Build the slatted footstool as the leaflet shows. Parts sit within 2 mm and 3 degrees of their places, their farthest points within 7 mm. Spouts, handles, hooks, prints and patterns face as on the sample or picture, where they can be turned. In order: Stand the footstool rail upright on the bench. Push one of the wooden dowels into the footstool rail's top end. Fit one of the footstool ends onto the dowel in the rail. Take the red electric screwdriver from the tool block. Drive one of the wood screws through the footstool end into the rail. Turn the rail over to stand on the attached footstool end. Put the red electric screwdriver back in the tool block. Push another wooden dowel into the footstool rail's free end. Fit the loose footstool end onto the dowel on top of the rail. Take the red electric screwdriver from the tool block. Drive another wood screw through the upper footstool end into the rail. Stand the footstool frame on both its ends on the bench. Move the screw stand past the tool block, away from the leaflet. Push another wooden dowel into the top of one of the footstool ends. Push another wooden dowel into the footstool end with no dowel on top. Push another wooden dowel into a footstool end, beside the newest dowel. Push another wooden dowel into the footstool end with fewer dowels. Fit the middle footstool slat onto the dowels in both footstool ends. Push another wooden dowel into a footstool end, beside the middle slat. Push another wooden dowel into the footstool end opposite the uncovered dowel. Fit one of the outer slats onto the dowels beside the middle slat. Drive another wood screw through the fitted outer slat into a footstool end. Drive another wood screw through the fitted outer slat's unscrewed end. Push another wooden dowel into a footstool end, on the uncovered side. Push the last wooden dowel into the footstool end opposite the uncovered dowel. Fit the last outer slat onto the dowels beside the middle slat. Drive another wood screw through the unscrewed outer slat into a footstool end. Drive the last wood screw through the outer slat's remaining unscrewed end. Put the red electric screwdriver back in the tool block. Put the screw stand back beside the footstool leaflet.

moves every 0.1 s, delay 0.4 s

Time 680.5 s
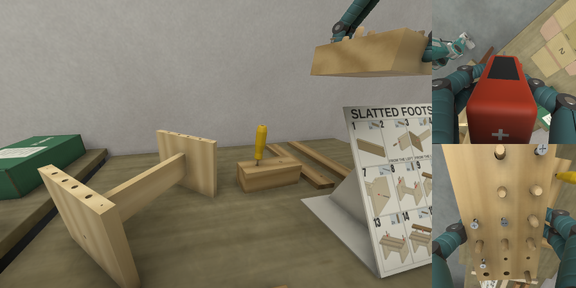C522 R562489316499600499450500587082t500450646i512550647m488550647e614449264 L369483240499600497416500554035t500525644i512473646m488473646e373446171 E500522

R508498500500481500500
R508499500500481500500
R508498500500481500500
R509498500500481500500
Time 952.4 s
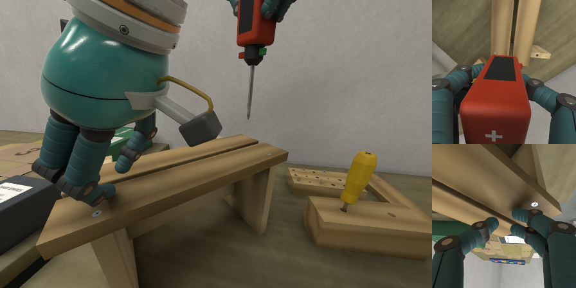C522 R470523287455586524471511405011t500487644i512516645m488514645e569457287 L513475318502600496443504582034t500524643i512472646m488472646e453437282 E500522

L470495510500497500500
L470496508499497500500
L469496508499497500500
R500501500 L470496507500497500500
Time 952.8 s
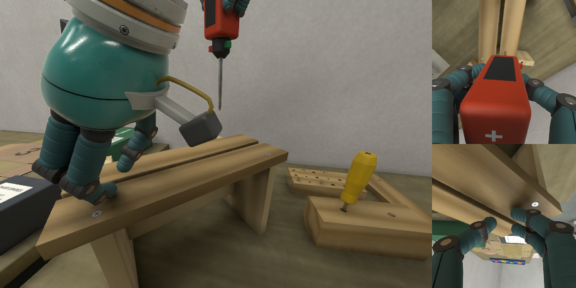C522 R470523287455586524471512405017t500482645i512516646m488517647e569457287 L501473323502600496440504580034t500524643i512472646m488472646e445435282 E500522

R500499500 L469496505500497500500
R500497500i500502500 L469497502500497500500e476492492
R500496500i500501500 L469496500500497500500e476491491
R500495500 L469495498500497500500e476495492
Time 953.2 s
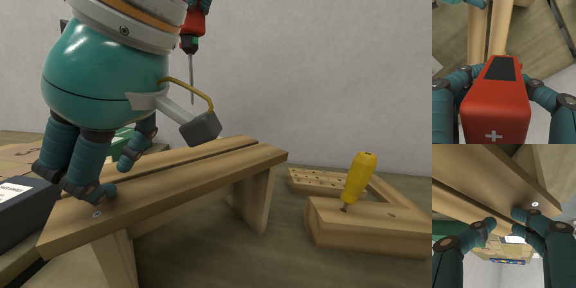C522 R470523287455586524471512405018t500482645i512516646m488517647e569457287 L487471327502600496436505577034t500524643i512472646m488472646e435434281 E500522

R500493500 L469498496499497500500e475499492
R501490500 L469498495500497500500
R501489500 L469497493500497501500
R503489501499501499500 L469497492
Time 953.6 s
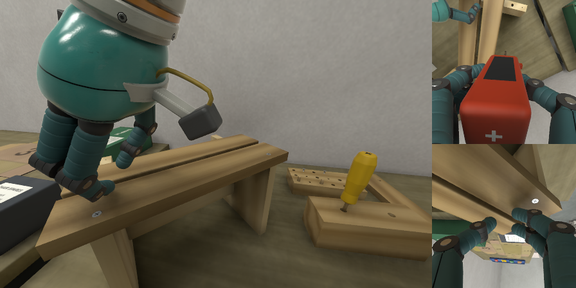C522 R470521287455586524471512405018t500482645i512518647m488517647e569456287 L474469328503600496433505574034t500524643i512472646m488472646e425432278 E500522

R509491505498503499500 L470498490499498500500
R514493508497505500500 L471499488500497500500
R517494508496506500500 L472498488500497500500
R519494508496506499500 L471498487500498500500
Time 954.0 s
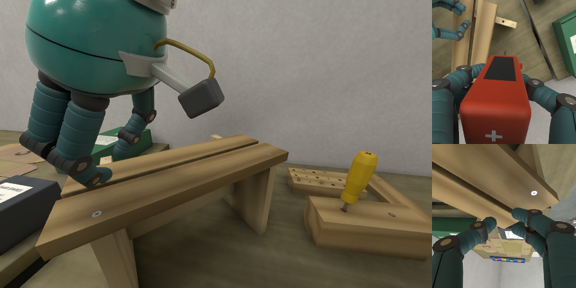C522 R470517287455586524471512405018t500482645i512518647m488517647e569453286 L460468325502600496430504571034t500524643i512472646m488472646e414431274 E500522

R520497510496506499500 L471498486499498500500
R522499511496507499500e519496495 L472499486499497500500
R523500512496508499500 L472499487500497500500
R524500512496508499500 L471498486500498500500
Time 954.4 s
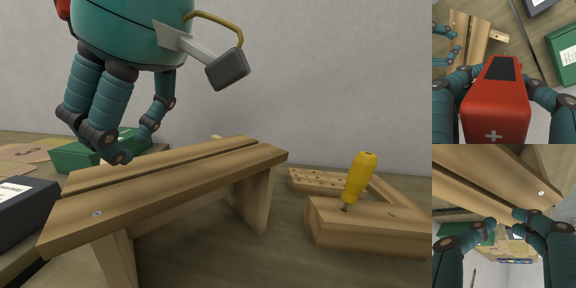C522 R477514290458588523464507407018t500482645i512518647m488517647e574451285 L447468320503600496427504568034t500524643i512472646m488472646e402432268 E500522

R524500511495507499500 L471497486500498500500
R523500511495507499500 L472498486500497500500
R523500512496507499500 L472499486499497500500
R523500511496507499500 L472499486499498500500
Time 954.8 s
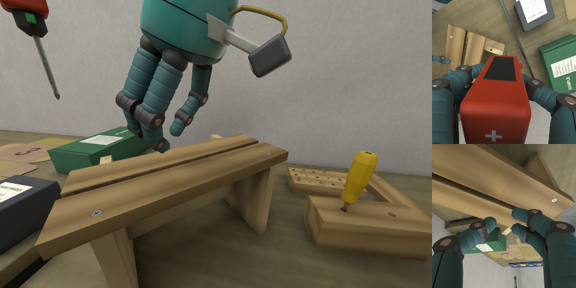C522 R486513295462590522454502411018t500482645i512518647m488517647e582450283 L435467314503600496425504565034t500524643i512472646m488472646e392433261 E500522

R523500511495508499500 L472498486500498500500
R523500512496508499500 L472498486500498500500
R523500512496508499500 L471498486500497500500
R523500511496507499500e513497492 L472498487500497501500
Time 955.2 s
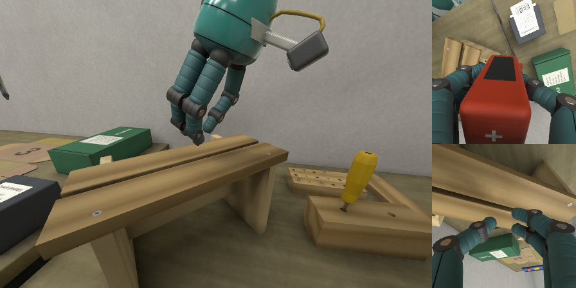C522 R497513300465591520445497416018t500482645i512518647m488517647e591450280 L422467307503600496422505562034t500524643i512472646m488472646e384434253 E500522

R523500511496507499500 L472498487499498501500
R523500511497508499500 L472499486499498500500
R523501511496508499500 L472499486500497500500
R525499513496508498500 L472498486500497500500
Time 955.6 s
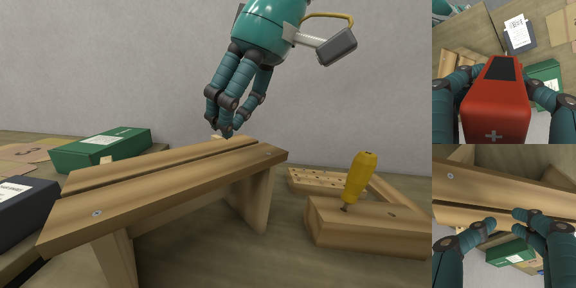C522 R507513305468593518436493424018t500482645i512518647m488517647e597451277 L410466301503600497420505559034t500524643i512472646m488472646e377436244 E500522

R534499517495511497500 L470498485500498500500
R543499522494515497500 L472498486500498500500
R546500523494516497500e514498489 L484498492
R546501523494516497500e511497490
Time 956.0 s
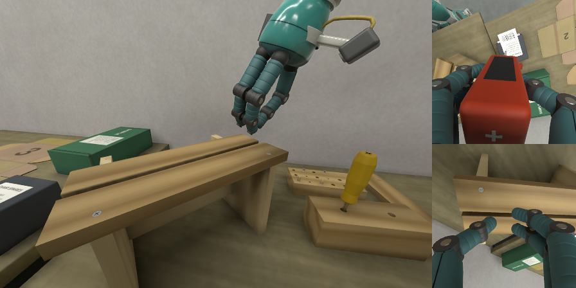C522 R517513310472595516427489432018t500482645i512518647m488517647e603450273 L398466295503600496418505556034t500524643i512472646m488472646e372437235 E500522

R547502523494516497500
R545507522494516497500
R541518520494516496500 L500500500
R536527518495517496500
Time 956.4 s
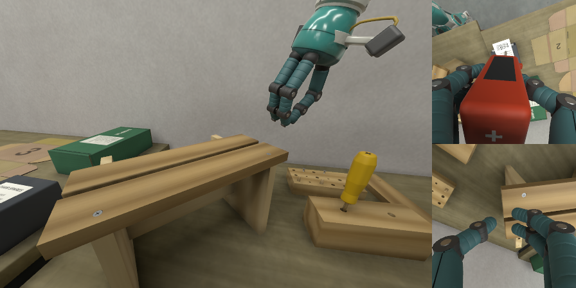C522 R535513320479597513414488450018t500482645i512518647m488517647e609450269 L388466291504600496416505554034t500524643i512472646m488472646e369439228 E500522

R532536516496517495500
R529539515497516495500e496514507
R528541514497516496500e494515508
R528541514497516496500
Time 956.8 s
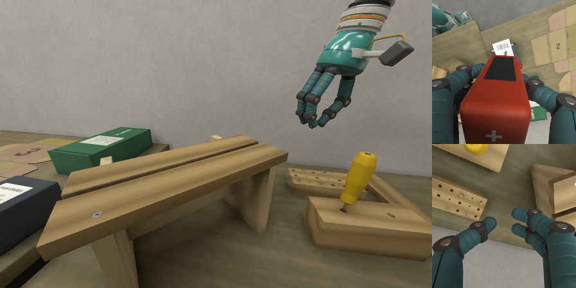C522 R554518329486599508404488474018t500482645i512518647m488517647e611452267 L388466291503600496416505554034t500524643i512472646m488472646e369439228 E500522

R528541514497516495500
R527540513496516495500
R522532511497513496500
R516523508499509497500
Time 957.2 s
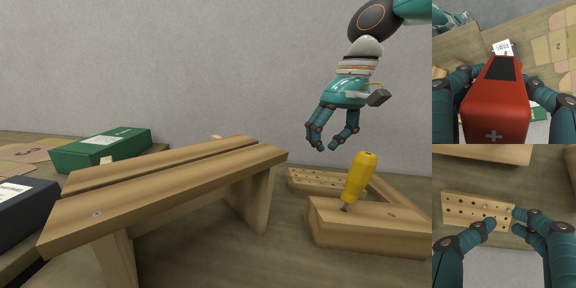C522 R567535335494600505400494499018t500482645i512518647m488517647e610459270 L388466291503600496416505554034t500524643i512472646m488472646e369439228 E500522

R508512504500505499500
hold
hold
hold
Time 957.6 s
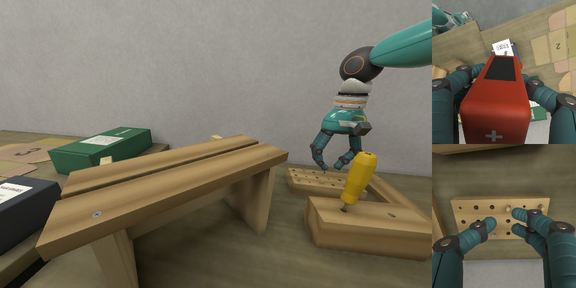C522 R578551341500600500402500520018t500482645i512518647m488517647e605468274 L388466291503600496416505554034t500524643i512472646m488472646e369439228 E500522

hold
hold
L501498499
L501496499
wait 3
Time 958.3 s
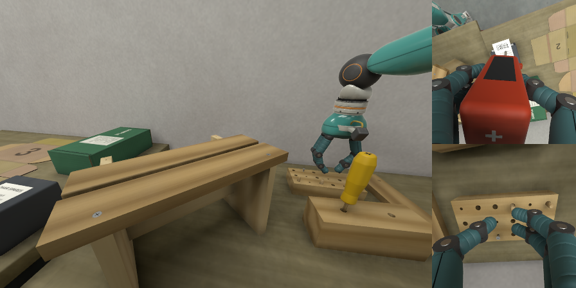C522 R579553341501600500403501523018t500482645i512518647m488517647e604471275 L388466291503600496416505554034t500524643i512472646m488472646e369439228 E500522

R496505501500499500500
R492510502
R491515502500499500500
R494515502500499500500
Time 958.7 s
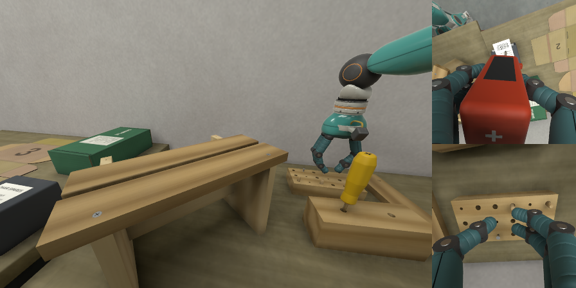C522 R579553341501600500403501523018t500482645i512518647m488517647e604471275 L389465290503600496416505554034t500524643i512472646m488472646e369439228 E500522

R497514501e494505503
R499511500
R500508500
R500506500 L500499500
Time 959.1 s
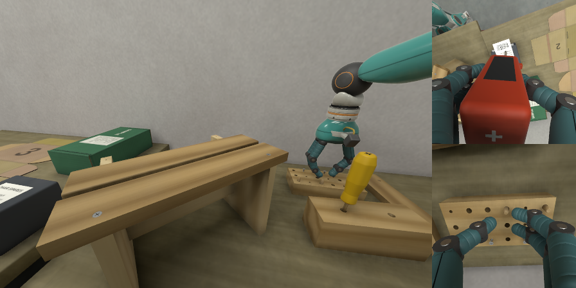C522 R576558342501600500402501522018t500482645i512518647m488517647e602473276 L389466290503600496416505554034t500524643i512472646m488472646e369439228 E500522

hold
hold
R501501499
hold
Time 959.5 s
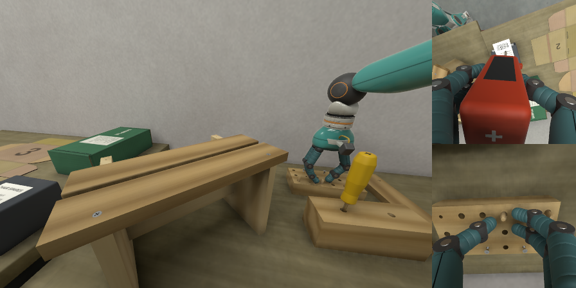C522 R575562342501600500402501521018t500482645i512518647m488517647e600475277 L389465290503600496416505554034t500524643i512472646m488472646e369439228 E500522

Rt500504500i500496500m500496500
Rt500505500i500495500m500495500
R501500500500500501500i500495500m500495500
Rt500505500i500495500m500495500
Rt500505500i500495500m500495500
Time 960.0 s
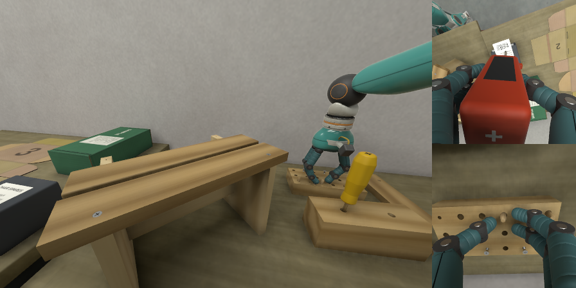C522 R575562342500600500402500521018t500482645i512518647m488517647e600476277 L389466291503600496416505554034t500524643i512472646m488472646e369439228 E500522

Rt500505500i500495500m500495500
Rt500505500i500495500m500495500
Rt500501500i500499500m500495500
Rt500503499i500497499m500498499
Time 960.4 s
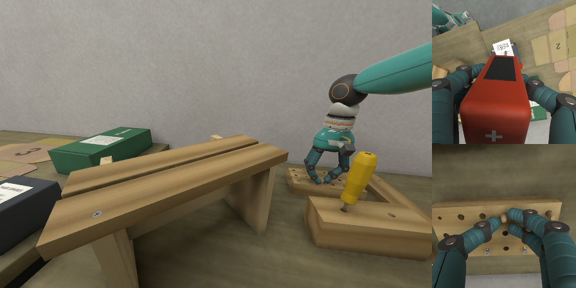C522 R576562342500600500402500521007t500488645i512512647m488512647e601476277 L389466291503600496416505554034t500524643i512472646m488472646e369439228 E500522

R500501500t500507496i500493497m500496497
Rt500512494i500490495m500493496
Ri500489495
Ri500489495m500495498
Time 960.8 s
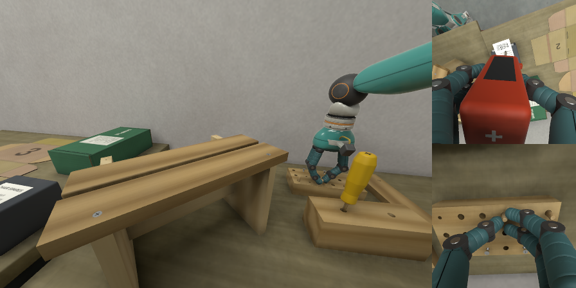C522 R576562342500600500402500521000t500491646i512510647m488506647e601476277 L389466291503600496416505554034t500524643i512472646m488472646e369439228 E500522

hold
hold
hold
R500496500
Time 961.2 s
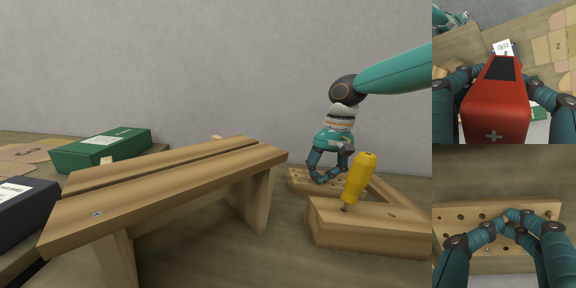C522 R576562342500600500402500521000t500493644i512509647m488502644e601476277 L389466291503600496416505554034t500524643i512472646m488472646e369439228 E500522

R500491500
R500483500
R499477500
R494468501
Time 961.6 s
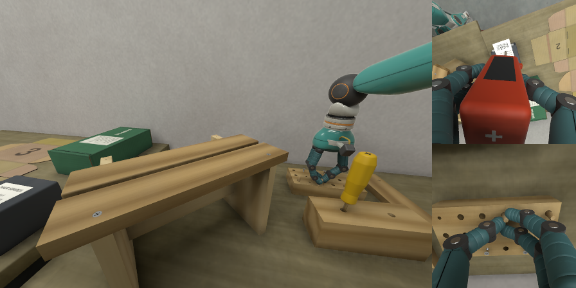C522 R575562342500600500402500521000t500493644i512509647m488502644e600476277 L389465291503600496416505554034t500524643i512472646m488472646e369439228 E500522

R487461500
R480457501e496476502
R476455501499500501500e492475504
R473454501e490477504
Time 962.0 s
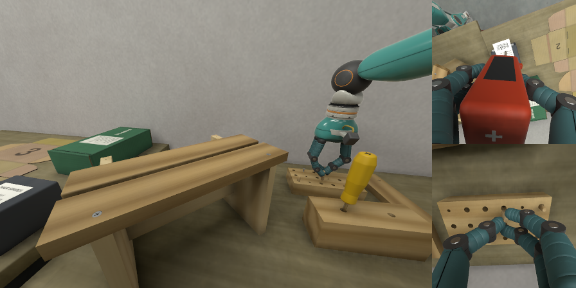C522 R575554342500600500402500521000t500493644i512509647m488502644e602472276 L389465290503600496416505554034t500524643i512472646m488472646e369439228 E500522

R473454502500500501500e488479504
R473454502500500501500e486479504
R472455502e483480505
R466463502499500501500e478484507
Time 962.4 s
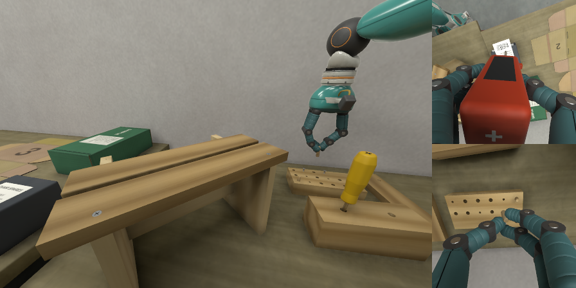C522 R568537343499600500402499521000t500493644i512509647m488502644e601462277 L389465291503600496416505554034t500524643i512472646m488472646e369439228 E500522

R459470503e472488509
R453483503500500501500e468494511
R449494503i500488495e464499511
R447501503500500501500e461503511
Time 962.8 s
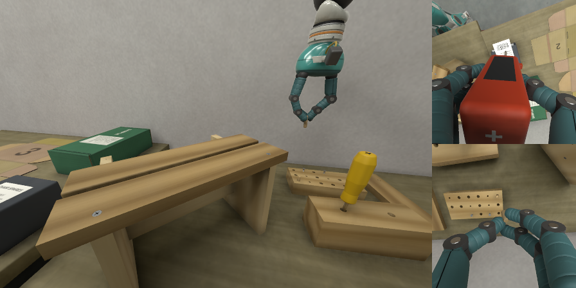C522 R554515343498600500402498521000t500493644i512509647m488502644e595453279 L389465291503600496416505554034t500524643i512472646m488472646e369439228 E500522

R447505503e459505509
R449511503500500501500e458509508
R452514503e458512506
R460515503500500501500e463512503
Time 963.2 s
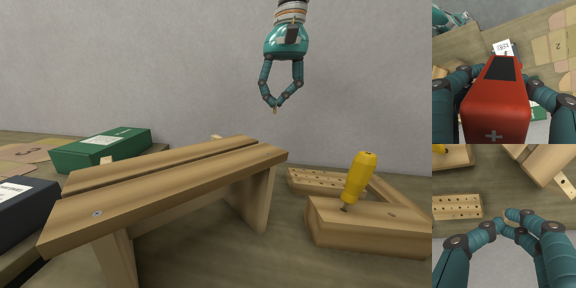C522 R533509344497600499402497521000t500493644i512509647m488502644e581450283 L389465291503600496416505554034t500524643i512472646m488472646e369439228 E500522

R470513502e471510500
R485506501501500501500
R496502500
hold
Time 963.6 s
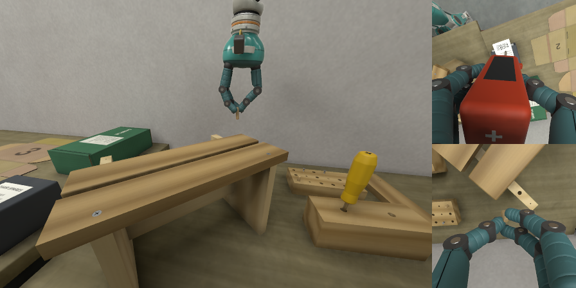C522 R511514345496600499402496521000t500493644i512509647m488502644e563454287 L389465291503600496416505554034t500524643i512472646m488472646e369439228 E500522

hold
R500504498500500501500
R499509494499500502500
R499514491498500503500
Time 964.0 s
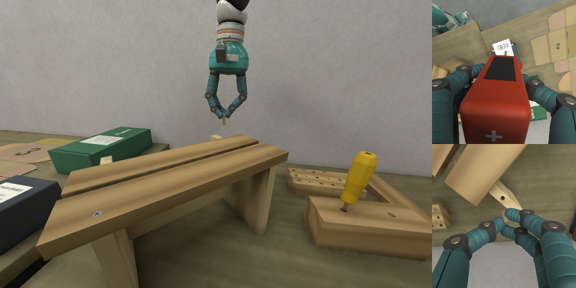C522 R505517346495600499402495521000t500493644i512509647m488502644e555456287 L389465290503600496416505554034t500524643i512472646m488472646e369439228 E500522

R499517491498500504500
R500516496
R500512501
R500508502
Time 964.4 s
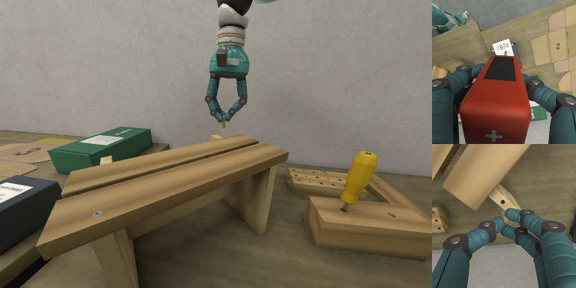C522 R505519344493600498403493521000t500493644i512509647m488502644e557457287 L389465291503600496416505554034t500524643i512472646m488472646e369439228 E500522

R500505501
hold
hold
hold
